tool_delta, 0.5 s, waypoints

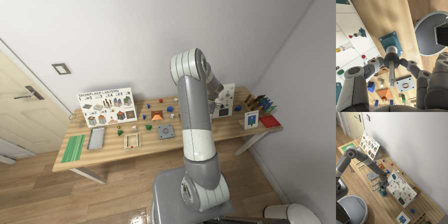R 275 748 570, 0 100 0, -26 0 -97, 41, tips 0 -34 176, 30 121 160, 0 31 178, -30 121 160. Camera 1697, 0 77 64, 100 0 0

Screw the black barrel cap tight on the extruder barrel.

R499500500500500561482t500512497i500493505m500482494r500493506
